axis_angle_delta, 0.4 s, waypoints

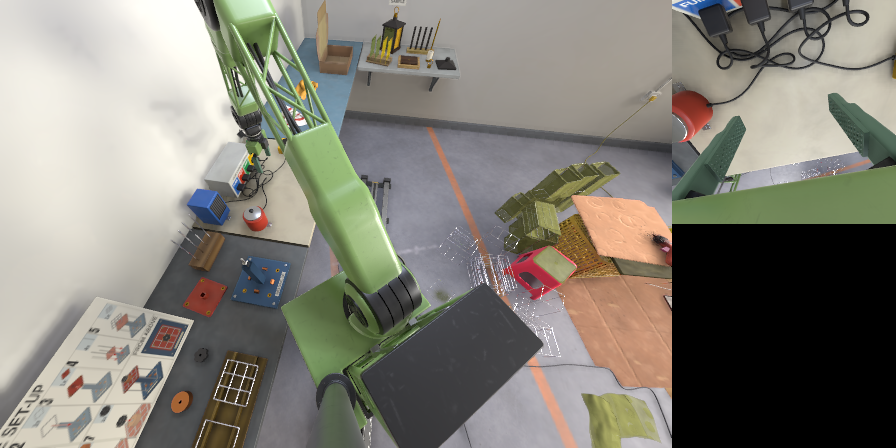R 867 37 168, 1 0 -100, 75 -66 1, 104. Base. Camera -2 159 922, 45 -27 -85, -51 -86 0

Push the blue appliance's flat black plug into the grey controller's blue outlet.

position: -0.2 -2.0 1.0; rotation: -0.94 0.30 0.13 0.3
base: 0.0 0.0 0.0
